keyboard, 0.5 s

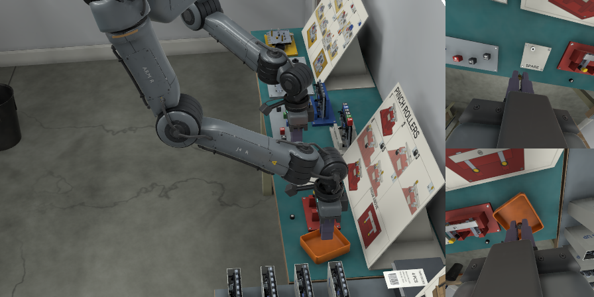R 189 1214 1250, 0 100 0, 4 0 -100, 12. L 141 1169 1563, 1 100 0, 4 0 -100, 8. Base. Camera 1271, -3 60 80, 100 6 0

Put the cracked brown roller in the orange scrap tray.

R> f15 x12 L> x8
